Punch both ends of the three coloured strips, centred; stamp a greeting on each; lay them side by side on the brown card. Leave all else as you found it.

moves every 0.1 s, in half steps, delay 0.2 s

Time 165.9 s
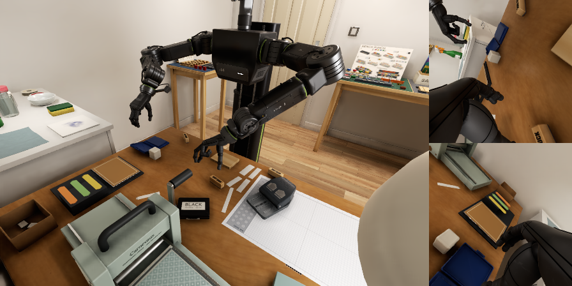C532 R430597443500600500445500416054t512506604i520572605m505572606r491534555l482533550e422549537 L500611394478589460589500454074t513505604i520420607m505417605r491466556l482467550e588529415

L528508472488532508500e533566517
L532512467486538509500
L531510469488536511500
L522506479490524508500
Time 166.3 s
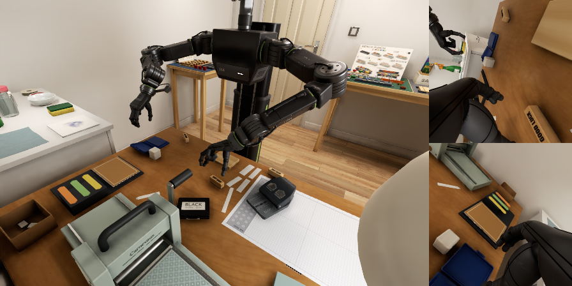C532 R430597443500600500445500416054t512506604i520572605m505572606r491534555l482533550e422549537 L504613389468585459579500439074t513505604i520420607m505417605r491466556l482467550e596540417

hold
L500498500
hold
hold
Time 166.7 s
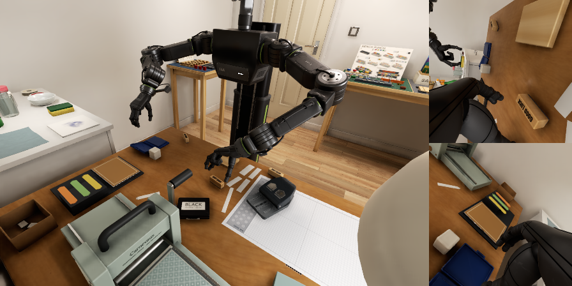C532 R430597443500600500445500416054t512506604i520572605m505572606r491534555l482533550e422549537 L508614385459582460570500429074t513505604i520420607m505417605r491466556l482467550e599547419

hold
hold
L499498504
hold
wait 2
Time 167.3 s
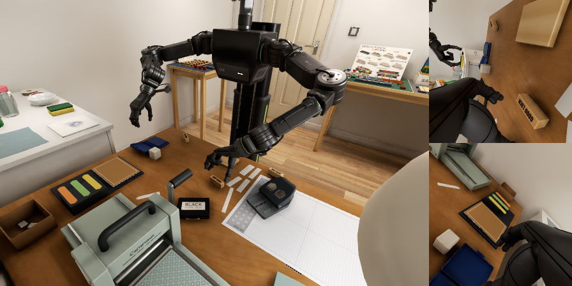C532 R430597443500600500445500416054t512506604i520572605m505572606r491534555l482533550e422549537 L507614385459582460570500429074t513505604i520420607m505417605r491466556l482467550e599547419

hold
Lt500501500i499495498m500505499
Lt500503500i497494498m499524494
Lt500504499i495492497m499541476
Lt500504499i495493497m500537464
Lm501520469
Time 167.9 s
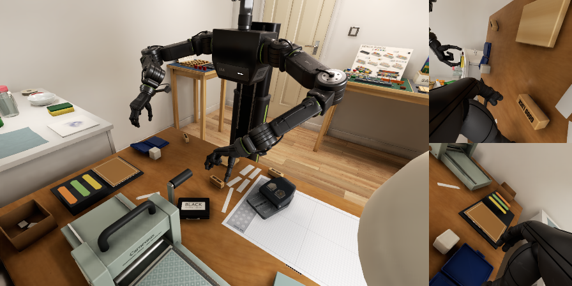C532 R430597443500600500445500416054t512506604i520572605m505572606r491534555l482533550e422549537 L507614386459582460570500429072t512506604i518419607m505426604r491466556l482467550e598547419

Li498495498m500506485
Lm500502494
Lm500501495
L499500504t500498501i499502501
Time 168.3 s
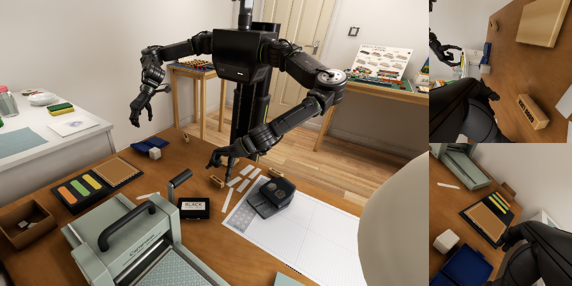C532 R430597443500600500445500416054t512506604i520572605m505572606r491534555l482533550e422549537 L507614386459582460570500429059t512510603i513415605m505463567r491466556l482467550e598547419

L503516511t500496501
L507532519t500495501i500502500
L508544518t500496501i500503501
L506544514t500490502i500510502m500500498r500500498l500500498
